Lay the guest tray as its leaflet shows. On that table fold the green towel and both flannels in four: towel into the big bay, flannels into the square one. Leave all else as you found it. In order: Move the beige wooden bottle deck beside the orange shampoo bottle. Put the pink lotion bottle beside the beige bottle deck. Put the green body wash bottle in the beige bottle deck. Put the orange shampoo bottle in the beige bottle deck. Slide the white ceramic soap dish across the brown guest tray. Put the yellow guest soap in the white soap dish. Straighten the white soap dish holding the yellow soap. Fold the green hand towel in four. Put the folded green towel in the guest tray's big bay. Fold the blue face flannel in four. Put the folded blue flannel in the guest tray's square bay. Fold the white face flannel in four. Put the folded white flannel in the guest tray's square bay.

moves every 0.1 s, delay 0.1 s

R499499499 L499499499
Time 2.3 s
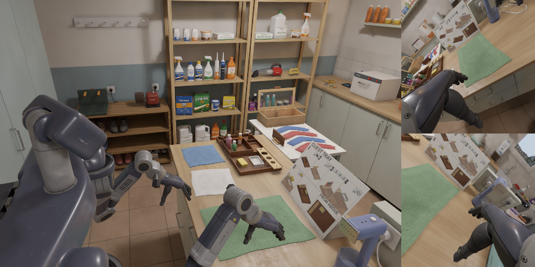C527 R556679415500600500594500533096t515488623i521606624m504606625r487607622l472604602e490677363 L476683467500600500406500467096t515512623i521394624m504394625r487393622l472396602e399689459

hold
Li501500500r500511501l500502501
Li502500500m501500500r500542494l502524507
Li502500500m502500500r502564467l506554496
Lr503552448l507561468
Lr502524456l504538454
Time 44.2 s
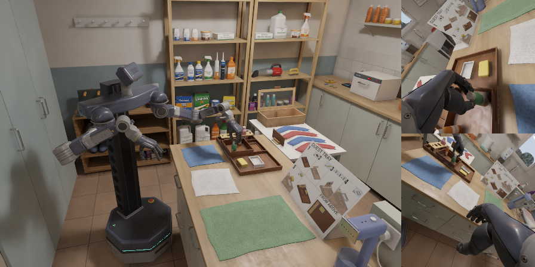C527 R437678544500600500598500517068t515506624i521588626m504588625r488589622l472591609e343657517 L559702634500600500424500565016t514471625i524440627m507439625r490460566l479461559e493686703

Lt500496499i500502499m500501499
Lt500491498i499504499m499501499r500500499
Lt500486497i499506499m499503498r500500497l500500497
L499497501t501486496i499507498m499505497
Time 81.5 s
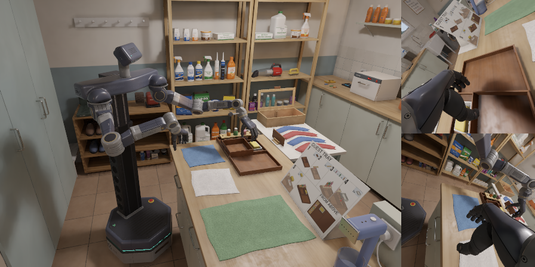C527 R470684588500600502530498595068t515506624i521588626m504588625r488589622l472591609e397648524 L580697637501600499433502574063t515493624i521414625m504414625r487413622l472411609e495663692

R517517524500483500500 L488502489500517500500i500499500
R516518524501483500500 L488503489500517500500t500502500i500499500m500499500r500499500
R516518524501483499500 L488503489500517500500t500501500i500499500
R517518524500483499500 L488502489500517500500t500501500i500499500m500499500r500499500l500501501
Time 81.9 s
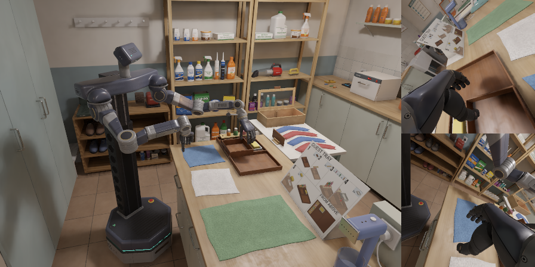C527 R478692599499600502504498600068t515506624i521588626m504588625r488589622l472591609e412650535 L575699633501600498455502589066t515494624i521413625m504413625r487412622l473411609e496663689

R517517524500483499500e531498536 L488502488499517500500t500501500r500499500
R515516523500484499500e529496537 L489502490499516500500l500499500
R509509514500490499500 L492501494500510500500l500498499
hold
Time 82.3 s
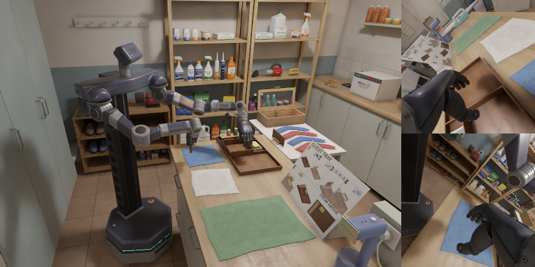C527 R486700609499600502479498598068t515506624i521588626m504588625r488589622l472591609e425650550 L571700628500600497478503598067t515494624i521412625m504412625r487411622l473411609e498662685

R498499499
hold
hold
hold
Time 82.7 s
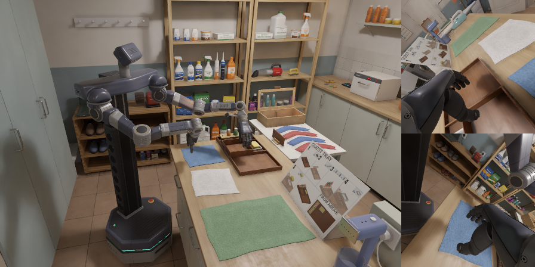C527 R486700609500600502478498598068t515506624i521588626m504588625r488589622l472591609e426650552 L570700628500600497479503598067t515495624i521412625m504412625r487411622l474413610e498662685

R499500500
hold
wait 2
B501499500
B505496500
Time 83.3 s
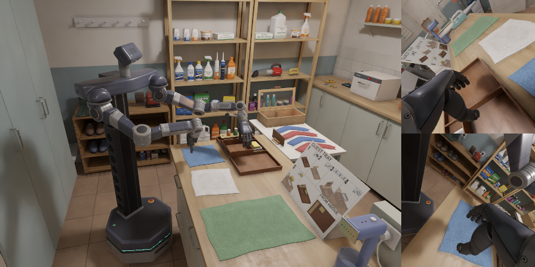C527 R486700609500600502479498598068t515506624i521588626m504588625r488589622l472591609e426650552 L571700628500600497479503598067t515495624i521412625m504412625r487411622l474413610e498662685

B511491501
B517486501
B523482501
B528478502
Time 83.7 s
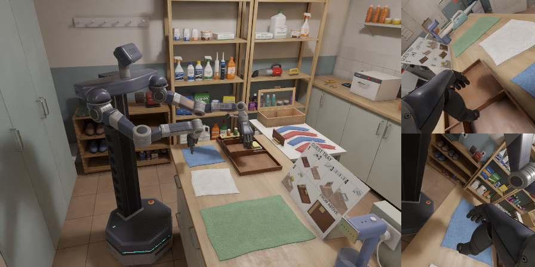C527 R487700604500600502478498598068t515506624i521588626m504588625r488589622l472591609e427650546 L572700623500600497478503598067t515495624i521412625m504412625r487411622l474413610e499662679

B533474502
B537471502
B541468502
B544465503
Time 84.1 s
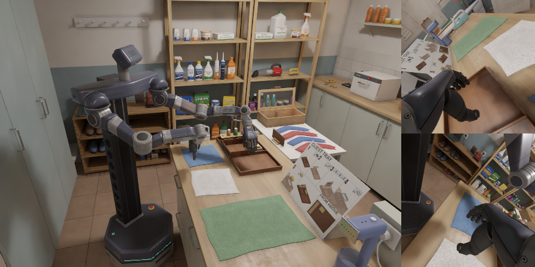C527 R491700587500600502478498598068t515506624i521588626m504588625r488589622l472591609e431650529 L575700606500600497478503598067t515495624i521412625m504412625r487411622l474413610e503662662

B547462503
B550460503
B553458503
B554457503
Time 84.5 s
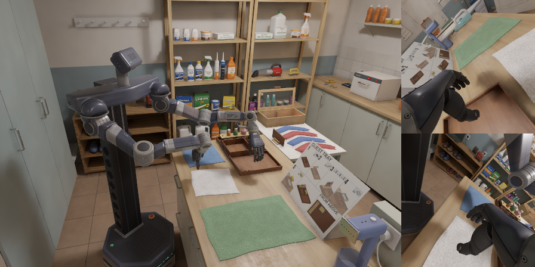C527 R497700562500600502477498597068t515506624i521588626m504588625r488589622l472591609e438650503 L581700582500600497477503597067t515495624i521412625m504412625r487411622l474413610e508662637

B555457503
B555457503
B555457504
B553457504
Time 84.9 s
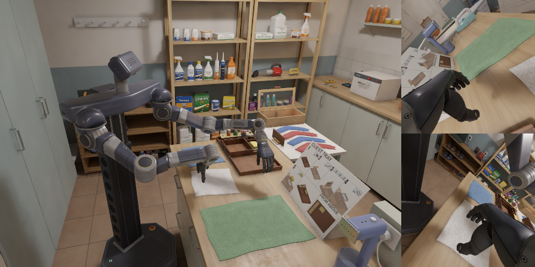C527 R505700532500600502476498597068t515506624i521588626m504588625r488589622l472591609e446650473 L588700553500600497476502597067t515495624i521412625m504412625r487411622l474413610e514662608

B552458503
B550460502
L498498500 B547463503
B544466503
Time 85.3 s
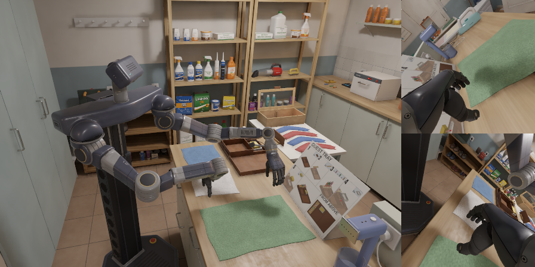C527 R512700504500600502475498597068t515506624i521588626m504588625r488589622l472591609e453650444 L595700525500600497475502597067t515495624i521412625m504412625r487411622l474413610e520662580

B540468502
B536471502
B531475502
B527479502
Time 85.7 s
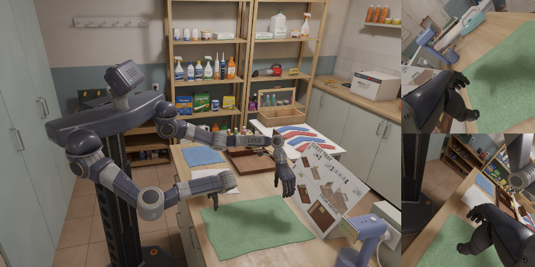C527 R518701482500600502474498597068t515506624i521588626m504588625r488589622l472591609e460650422 L601700504500600498474502597067t515495624i521412625m504412625r487411622l474413610e526662558

B521483501
B516487501
B510492501
B505497500
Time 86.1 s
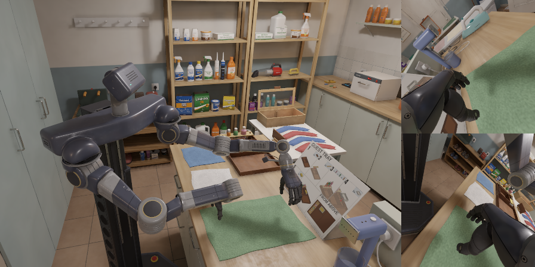C527 R521701470500600503474497597068t515506624i521588626m504588625r488589622l472591609e463650410 L604700493500600498474502597067t515495624i521412625m504412625r487411622l474413610e528662547

hold
hold
hold
hold
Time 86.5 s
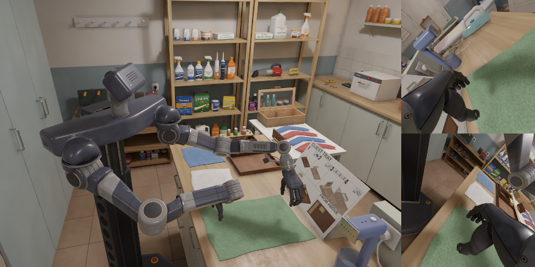C527 R521700469500600502474498597068t515506624i521588626m504588625r488589622l472591609e464650409 L604700492500600497474503597067t515495624i521412625m504412625r487411622l474413610e529662545

hold
hold
hold
hold
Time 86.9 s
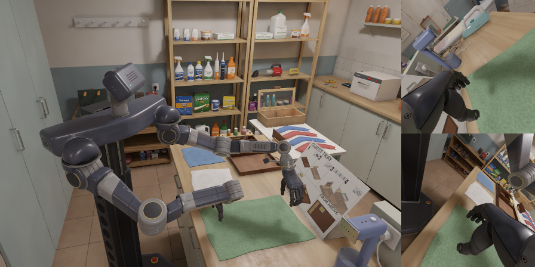C527 R521700469500600502474498597068t515506624i521588626m504588625r488589622l472591609e464650409 L604700491500600498474502597067t515495624i521412625m504412625r487411622l474413610e529662545

R500513500 L500512501
R501526500 L501526501
R502531500500499500500 L501532501500499500500
R502528500 L502528502
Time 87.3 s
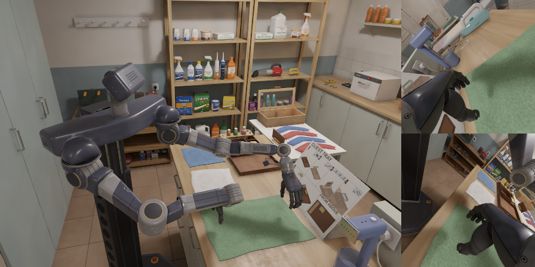C527 R522706469500600502474498597068t515506624i521588626m504588625r488589622l472591609e464653410 L605706492500600497474503597067t515495624i521412625m504412625r487411622l474413610e529663544

R500517501 L500517501
hold
L498498500
R498499499
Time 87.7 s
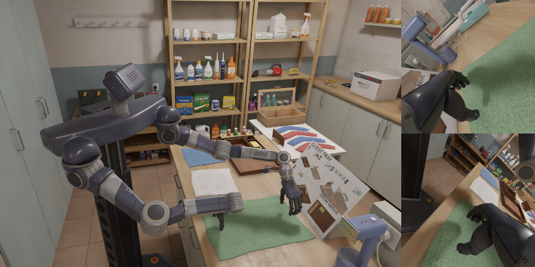C527 R523714469499600502473497596068t515506624i521588626m504588625r488589622l472591609e464656413 L606715492500600497473503596067t515495624i521412625m504412625r487411622l474413610e528665542

hold
hold
hold
hold
L497498499
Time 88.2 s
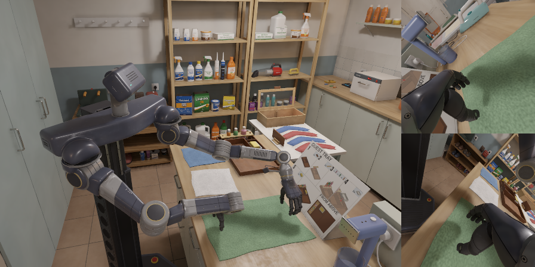C527 R523714469500600502473498596068t515506624i521588626m504588625r488589622l472591609e464656413 L606715493500600497473503596067t515495624i521412625m504412625r487411622l474413610e528665542

R498498500 L497498499
hold
hold
hold
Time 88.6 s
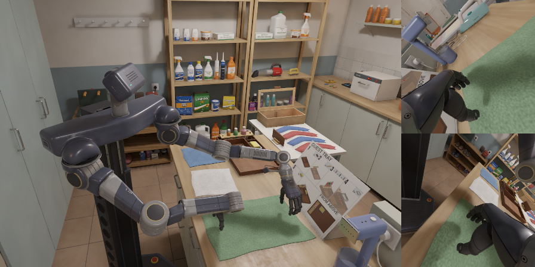C527 R523714469500600502473498596068t515506624i521588626m504588625r488589622l472591609e464656413 L606714492500600497473503596067t515495624i521412625m504412625r487411622l474413610e528666542

R500509499 L500507500
R502517499 L502516500
R502518499 L502518499
R501516499e503502509 L500515499
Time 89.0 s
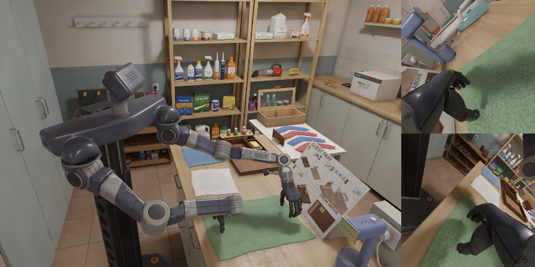C527 R524719469500600502473498596068t515506624i521588626m504588625r488589622l472591609e464658415 L607719492500600497473503596067t515495624i521412625m504412625r487411622l474413610e528666540

R499514500 L498513500
R498511500 L497511500
R497507500 L498506500
hold
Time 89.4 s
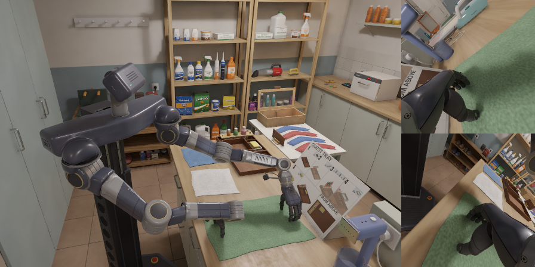C527 R524724469500600502473498596069t515505624i521588626m504588625r488589622l472591609e465659418 L607724492500600497473503596068t515495624i521412625m504412625r487411622l474413610e529666537

L498503500500499500500m500499500
Rt501505500i500497500m500496500r500496500l500496500 Lt500496500i500505500m500504500r500504500l499500499
Ri500496500m500495500r500495500l500495500 Lt500495500m500505500r500505500l499501499
Rm500495500r500495500l500495500 Li500505500
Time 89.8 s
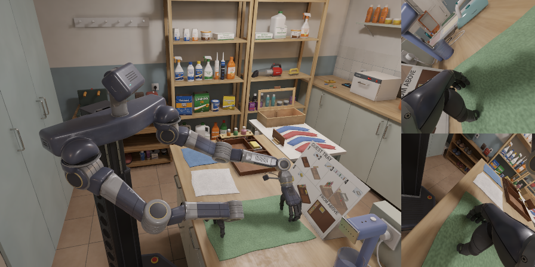C527 R524725469500600502473498596067t514505624i521587626m504587625r488587622l473588609e465659418 L607724492501600498472502596066t515495624i521414625m504414625r487413622l473415610e529666537

Rt501506500i500496500m500495500r500495500l500495500 Lt500494500i500505500m500505500r500505500l499498499
Ri500496500m500495500r500495500l500494500 Li500505500m500505500r500505500l499497498
Rt501506500i500496500m500495500r500495500l500495500 Lt500494500i500505500m500505500r500505500l499497498
R498502500t500506500i500496500m500495500r500495500l500495500 Lt501494500i500505500m500505500r500505500l499492498
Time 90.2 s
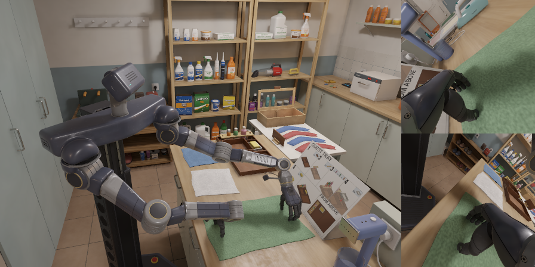C527 R524725469500600502473498596061t515507624i521584626m504581625r488581622l473581609e465659418 L607724492501600498472502596059t514493624i521419625m504419625r487420622l473417611e529666537

Rt500506500i500495500m500495500r500495500l500494500 Lt501494500i500505500m500505500r500505500
Rt500507500i500495500m500495500r500495500 Lt501493500i500505500m500505500r500505500
Ri500495500m500495500r500495500l500495500 Li500505500m500505500r500505500
Rt501506501i500495500m500495500r500495500l500495500 Lt500493500i500505500m500505500r500505500
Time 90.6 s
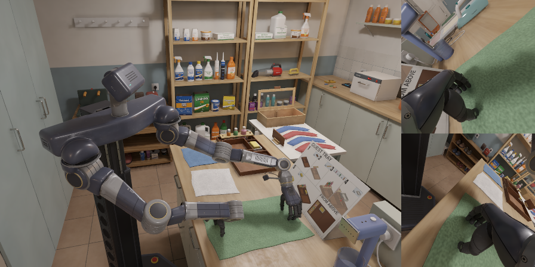C527 R524725469500600502473498596053t514510624i521579626m504576625r488575622l473574609e465659418 L607724492501600498472503596052t515491624i521424625m504424625r487426622l472410609e529666537

Rt501506501i500495500m500495500r500495500l500495500 Lt500493500i500505500m500505500r500505500
Rt501506500i500495500m500495500r500495500l500495500 Li500505500m500505500r500505500
Rt501506500i500494500m500495500r500495500l500495500 Lt500494500i500506500m500505500r500506500
Rt501506500i500494500m500495500r500495500l500495500 Lt500494500i500506500m500505500r500506500
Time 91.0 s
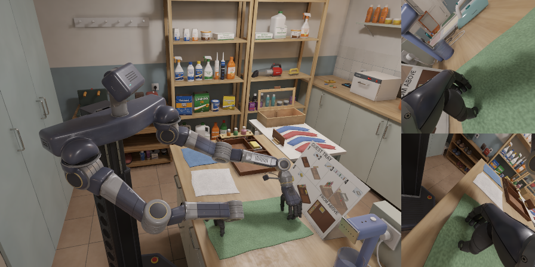C527 R524724469500600502473498596045t514512625i521574626m504571626r488568622l472568609e465659418 L607724492501600497472503596044t515488624i521428626m504430625r487431622l472410609e529666537

Rt501507500i500494500m500494500r500495500l500495500 Lt500494500i500506499m500505500r500506500
Ri500494500m500494500r500495500l500495500 Lt500494500i500507499m500504500r500506500
Rt501508500i500493500m500494500r500495500l500495500 Lt500494500i500506500m500504500r500506500
Rt501508500i500493500m500494500r500495500l500495500 Lt500494500m500504501r500506500
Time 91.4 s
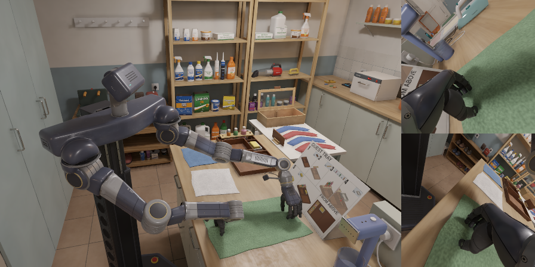C527 R524724469500600502473498596036t514515625i521567626m504565626r488562622l472562609e465659418 L607724492501600497473503596037t515486624i521434625m504435625r487438622l472410609e529666537

Rt501508500i500493500m500494500r500495500l500495500 Lt500493500i500505500m500504501r500506499
Rt501508499i500492499m500494499r500495500l500495500 Lt500493500i500507500m500504501r500507499
Rt501509499i500492499m500493499r500495500l500495500 Lt500493499i500507499m500505500r500506499
Ri500492499m500494499r500494500l501495500 Lt500497499i500508499m500505500r500506500
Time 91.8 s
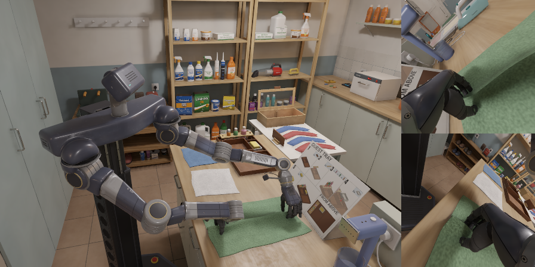C527 R524724469500600502473498596023t514521624i521560626m504558626r488556622l472556609e465659418 L607724492501600497473503596030t515484625i521438626m504440625r487444622l472410609e529666537

Rt501507500i500494500m500495500r500495500l501495500 Lt500498500i500502499m500505500r500505500
Rt501507500i500494500m500495500r500495500l500496500 L498504502m500505500r500505500
Rt501507500i500493499m500495500r500495500l500497500 Lm500505500r500505500
Rt501503500i500492498m500494499 Lm500505500
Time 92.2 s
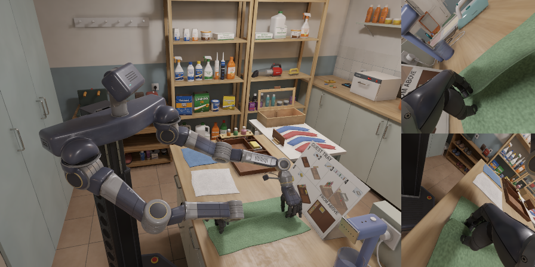C527 R524724469500600503473498596013t514526625i521554626m504552626r488550622l472550609e465659418 L607724492501600497473503596024t515483625i521442625m504446625r487450622l472410609e529666537

Rt502511498i500493498m500497499 Lm500505500
Rt503527491i499486494m501494496 Lm500504500
Rt506540482i498480490m501490494 Lt501481497i499507498m500502499r500497500l500501500
Rt506541480i497478489m501489494 Lt503465490i499515494m500506496
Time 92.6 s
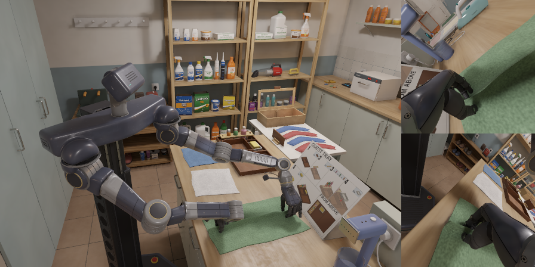C527 R524724469500600502473498596002t514531624i522548625m504549625r487547622l472549609e465659418 L607724492501600497473503596022t515483625i521441625m504451625r487453622l472410609e529666537

Rt506540480 Lt505455482i499521491m501509494r500498500l500502501
Rt506540479i497477488m502489494 Lt504465484i499517492m501510495r500501500l500503501
Rt506542479m500487494 Li500516493
R497502500 Li502516493m500511496r500502500l501501500
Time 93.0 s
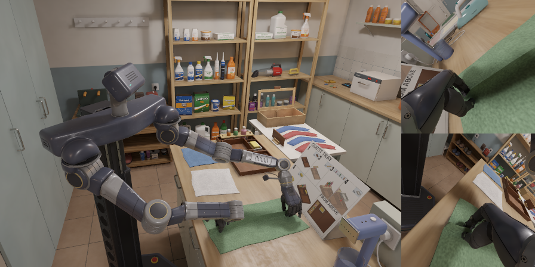C527 R524724469500600502473498596001t515533624i521548625m506548625r488547622l472549609e465659418 L607725492501600497472503596002t516468622i518449623m505451624r487451622l472413610e529666537

R497498500i497477487m500487493 L498497501t504466484i500518492m500513495
R498494499t506542478 L498492501t503465483i499519492
R498490500t506542478 L498489500t503463482i499520491l500501500
R498488500 L498488500t503462481m501512493
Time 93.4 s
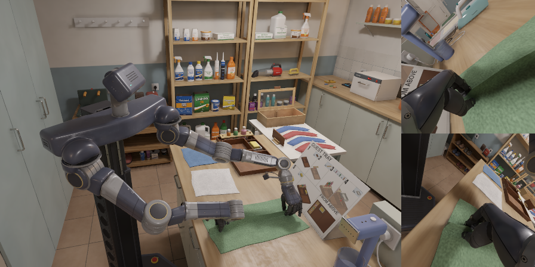C527 R524723469500600502473498596000t514534624i521549625m504548626r488547622l472549609e464659417 L607723492500600497472503596002t517468623i520450624m504453625r487453622l473413610e528666538

R498492499 L497491500i499520490
Li499521490m501512493l500501500
L498499500
R498500500 Lt503461480
